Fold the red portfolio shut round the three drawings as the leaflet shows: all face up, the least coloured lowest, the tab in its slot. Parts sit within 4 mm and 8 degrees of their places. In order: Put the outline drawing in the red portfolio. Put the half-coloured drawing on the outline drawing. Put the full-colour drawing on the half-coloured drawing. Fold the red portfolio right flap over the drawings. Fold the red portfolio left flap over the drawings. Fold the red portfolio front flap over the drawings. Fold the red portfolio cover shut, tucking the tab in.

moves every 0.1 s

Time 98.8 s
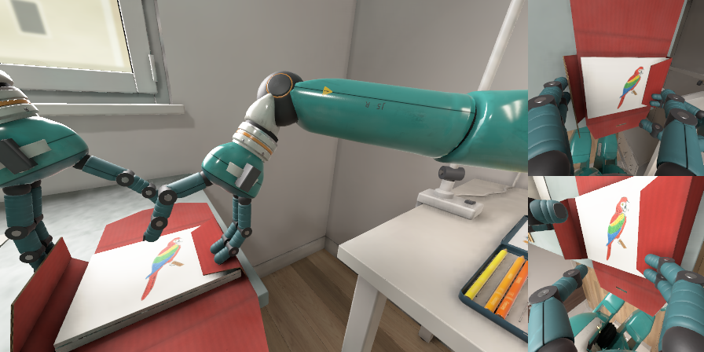C520 R476544307446579471569561538080t500451646i512548646m488548646e574507294 L444539311530594516583466545126t500575646i512426646m488426647e368458260 E500520

L525506514495501509500e524512543
L524514514494500513500e532515549
L521519512493500514500
L517520511494500512500m500502500
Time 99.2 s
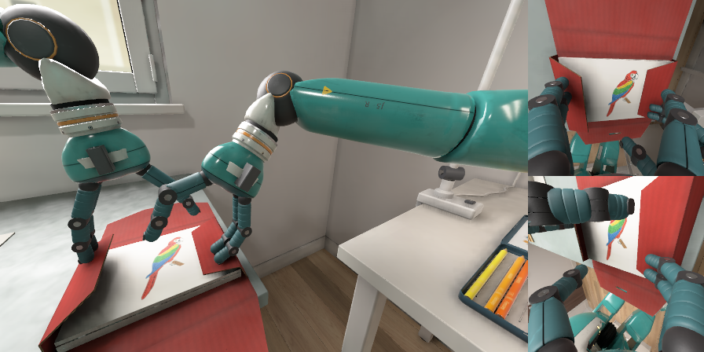C520 R476544307446579471569561538081t500451646i512548646m488548647e574507294 L454544316513599506587486547126t500575646i512427647m488427647e380463279 E500520

L509518506496500509500
L503513502498500505500
Ri500511500 L500507501499500502500m500499500
Li500499500m500499500
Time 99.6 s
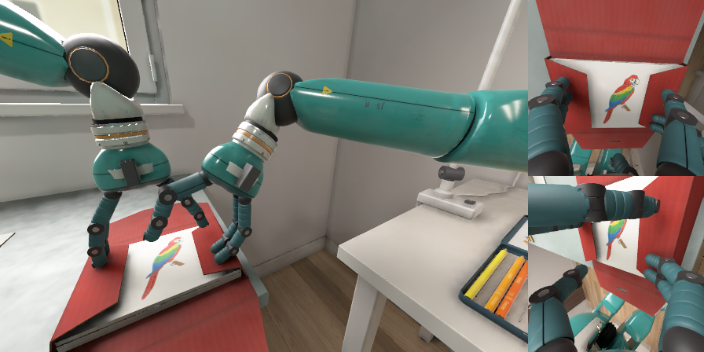C520 R476544307446579471569561538081t500451646i512548646m488549647e574507294 L456548317505600502588494547126t500575646i512427647m488428647e388467286 E500520

hold
Lm500499500
hold
Li500499499m500498499
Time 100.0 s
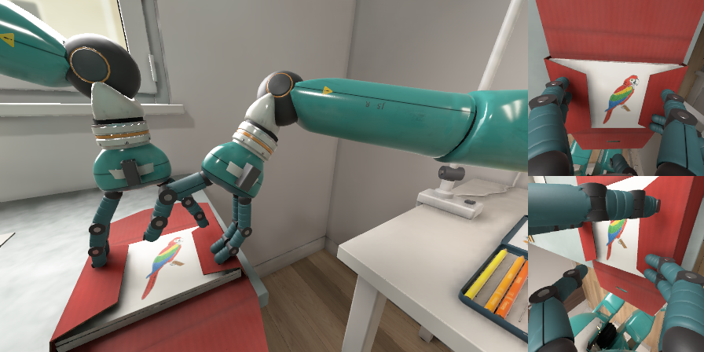C520 R476544307446579471569561538081t500451646i512548647m488549647e574507294 L456548317505600503588494547126t500575646i512427647m488427647e388467286 E500520

hold
hold
R501503500
R501501500 Li500499500
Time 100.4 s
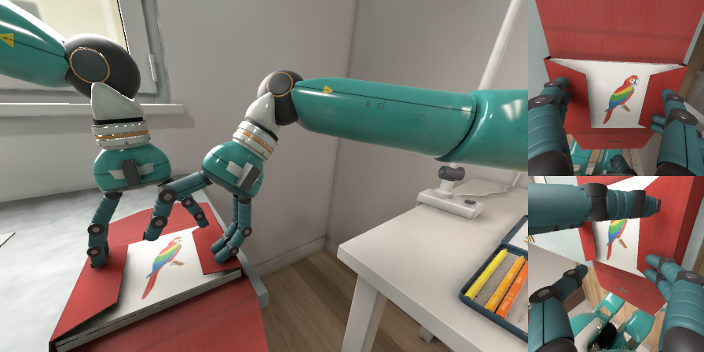C520 R476544307446579471569561538081t500451646i512549647m488549647e574507294 L456548317505600503588494547126t500575646i512426646m488426647e388467286 E500520

R502501501i500510499 L498502500
R504501502m500505500 L497502499
R505502502i500508499 L496502498
R504502502i500507499m500503500 Lm500499500
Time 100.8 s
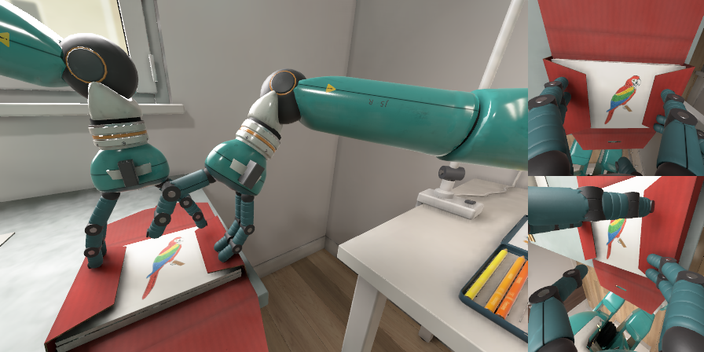C520 R477543307446579471569561538083t500451646i512551647m488551647e575506294 L455548317505600503588494547126t500575646i512426647m488426646e387467286 E500520

Rm500502499
R502503501i500506499
Ri500505499m500501499
Rm500501500
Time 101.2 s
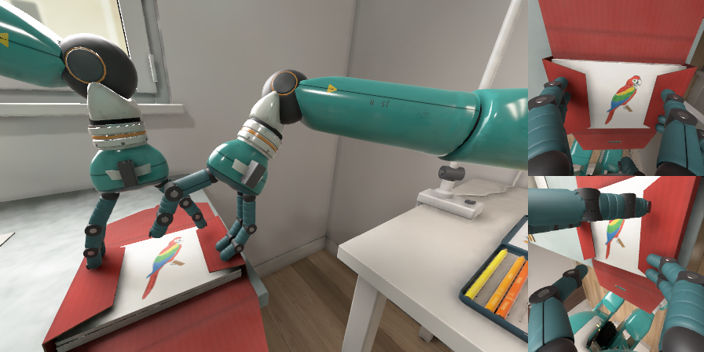C520 R477544308446579471569561538083t500451646i512550647m488551646e575506293 L455548317505600503588494547126t500575646i512426647m488425646e387467286 E500520

Ri500505499m500501500
Rm500500501
Ri500504500
Rm500499500
R500502500 L498502500500500500500
Ri500503500 L499508501498501503500m500501500
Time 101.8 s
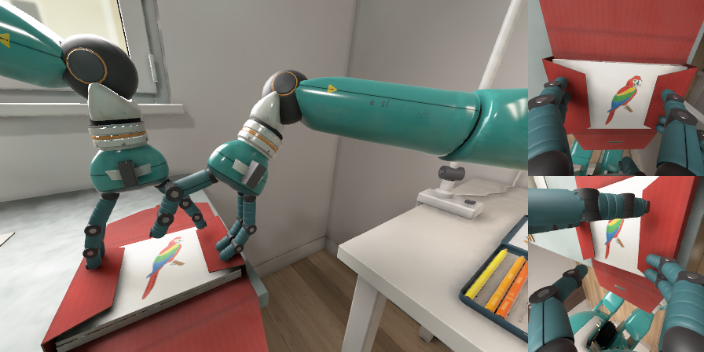C520 R477544308446579471569561538082t500451646i512550646m488549647e575506293 L455549317505600502588495547126t500575646i512425647m488425646e387467286 E500520

Rm500499500 L500513502497501506500
L500511501498501505500i500501500
R500501500i500503500 L499507501i500503501
R499497500 Li500503501
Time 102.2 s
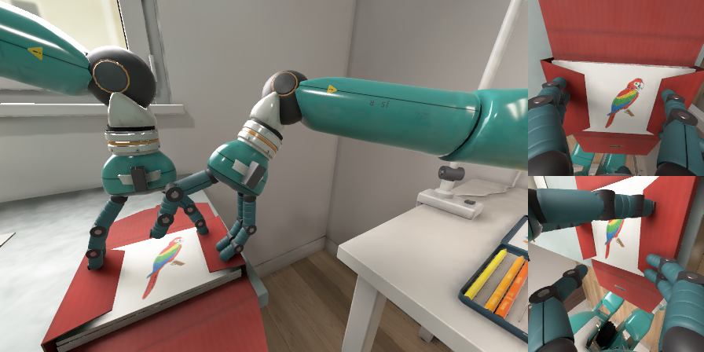C520 R477544308446579471569561538082t500450646i512550647m488549647e575507294 L455551317498600499588502547126t500575645i512424646m488425646e391468289 E500520

R500493500499500501500i500502500 Lm500502501
R502492501498500503500i500499500 Li500504501
R504494501497500506500i500497500 Lm500503501
R507495500494501510500
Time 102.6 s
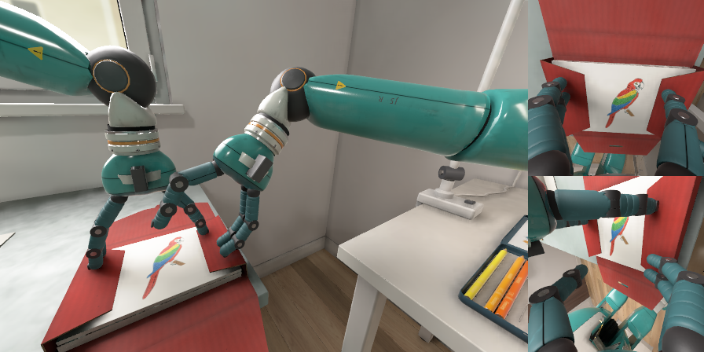C520 R478540307441574468565567536082t500451646i512550646m488549647e577507293 L455551317498600499588502547126t500576645i512425646m488425646e391468289 E500520

R511495498492501514500 Li500504502
R515496495493500514500 Li500504502
R519498490494500512500i500499500 Lm500503502
R525501482496500507500 Li500505502m500504502
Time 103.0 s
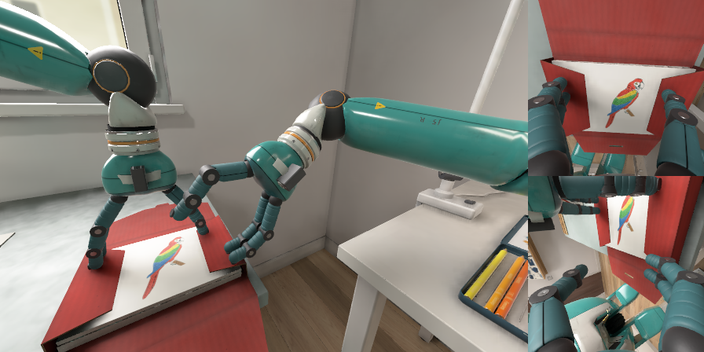C520 R485539303429559462552581528081t500450646i512549646m488549647e586514285 L455551317498600499588502547126t500576645i512425646m488425646e391468289 E500520

R531505475498500503500
R534508471499500501500
R533510471 Li500505503
R526514475
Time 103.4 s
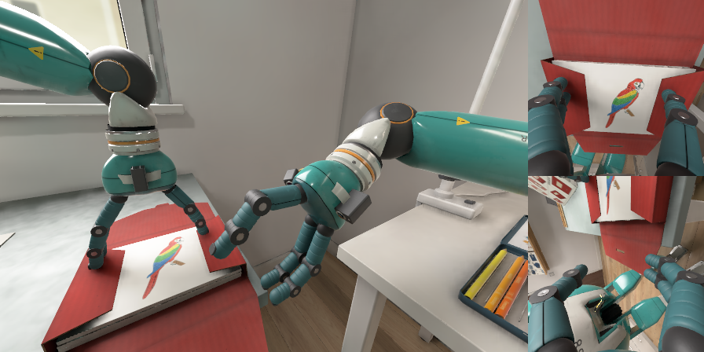C520 R499542291428558462551582527081t500450646i512549646m488549647e601517274 L455551317498600499589502546126t500576645i512425646m488425646e391468289 E500520

R519520480 Li500506503m500504502
R510525487 Lt500499501i500506502
R502525490 Lt500498501
R492518491
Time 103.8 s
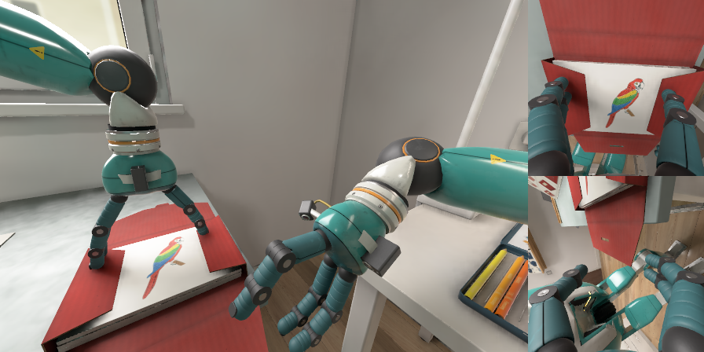C520 R503552284428557461550582527081t500450646i512549646m488549647e606520266 L455551317498600499589503546126t500576646i512426647m488426647e391468289 E500520

R486509491 Lm500503501
R485501492
R486493494
R491485498 Li500505501
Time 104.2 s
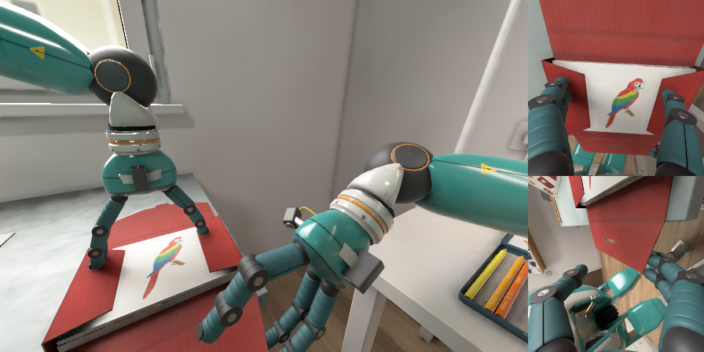C520 R497551281428557461550582527081t500450646i512549646m488549647e603522267 L455551317498600499589503546126t500576645i512426647m488426647e391468289 E500520

R495480502
R496477505 Lm500503500
R496477508
R495479510i500497500
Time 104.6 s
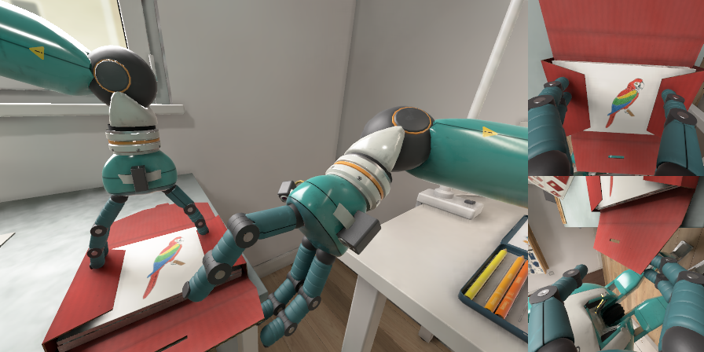C520 R495542283428558461551582527082t500450646i512551646m488549647e602519271 L455551318498600499589502547126t500576645i512427646m488427646e391468289 E500520

R493481513 Lm500502501
R491483516i500496500
R490485518i500495501 Lt500497501i500504502
R489489520
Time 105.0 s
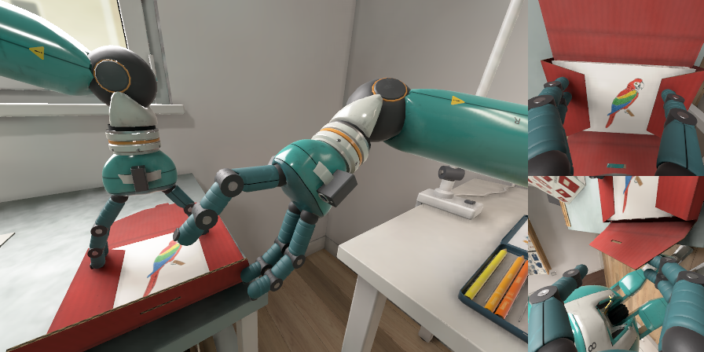C520 R491535290428557461551582527081t500451646i512550647m488549647e598516277 L455551318498600499588502547126t500575646i512427647m488427647e391468289 E500520

R489492520 Li500503502m500501501
R489495520499500500500i500496500
R489498520i500496500
R489502519 Lt500498500
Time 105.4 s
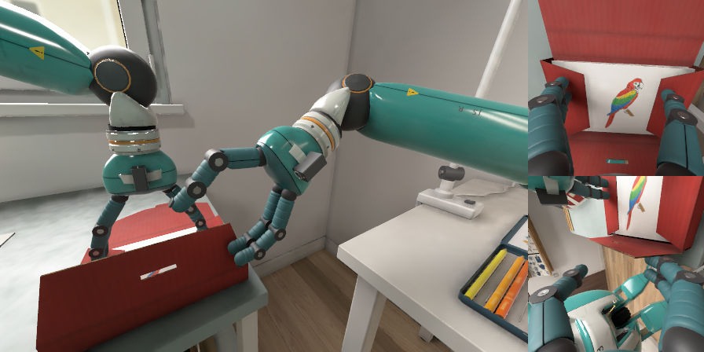C520 R487533299428557461551582526081t500450646i512548647m488549647e591514283 L455551318498600500589502547126t500575646i512426647m488426647e391468289 E500520

R491505517499500499500
R492507516
R493510515499500499500i500499500
R494512513 L498507498499501499500t500498501
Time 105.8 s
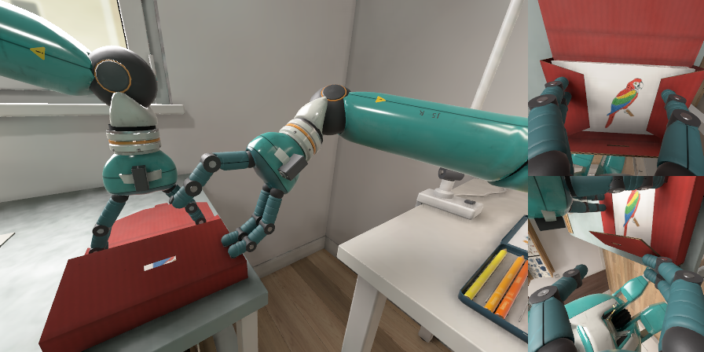C520 R484536305429557459552582524079t500450646i512544647m488549647e586513286 L455551318498600500588502547126t500575645i512426647m488426647e391468289 E500520

R495514511500500500500i500502500 Li500504501m500501500
R497514507500500500500i500504500
R498513504i500506500
R500510501i500507500 Lt500498502i500503501
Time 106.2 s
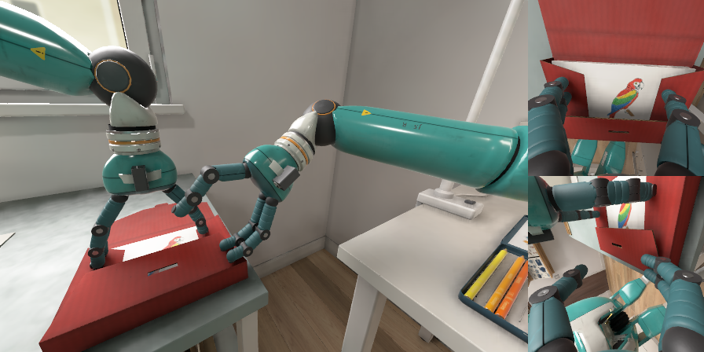C520 R483540307429557459552582524078t500450646i512543647m488549647e583515286 L455551318498600499588502547126t500575645i512426647m488427647e391468289 E500520

R501508499i500508500
R502507498499500499500i500509500
Ri500509499
Ri500509499m500504500
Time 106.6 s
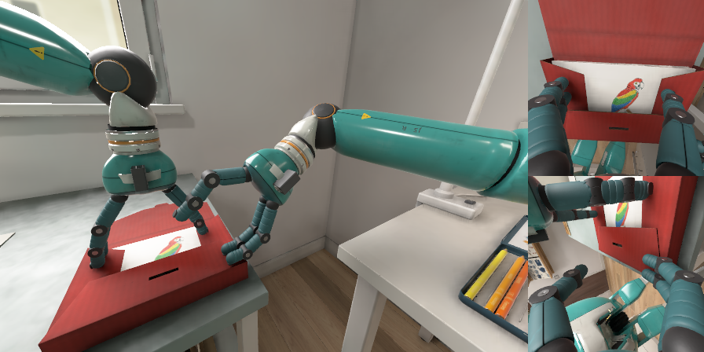C520 R483541307429557459553582523078t500450646i512545647m488545646e583515286 L455551318498600499588502547126t500575646i512426647m488427647e391468289 E500520

R501504499500500500500i500509499
Ri500510499m500505500 Lt500498500
Rm500505500
Ri500510499m500506500 Lm500500501
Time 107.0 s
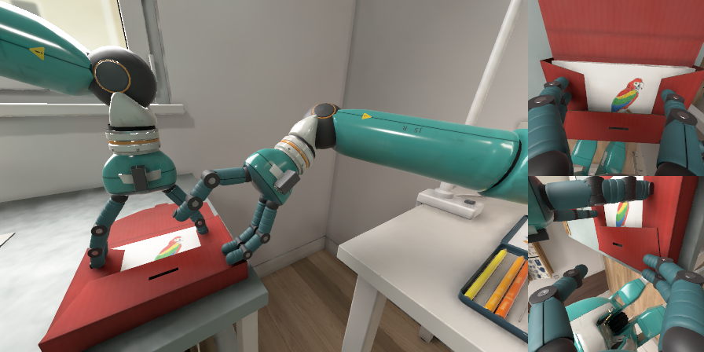C520 R483541307429557459552582524078t500450646i512546646m488546646e583515286 L455551318498600499588502547126t500575645i512426646m488426647e391468289 E500520

Ri500511499
Rm500507500
Ri500512500 Lm500501500
Rm500508500
hold
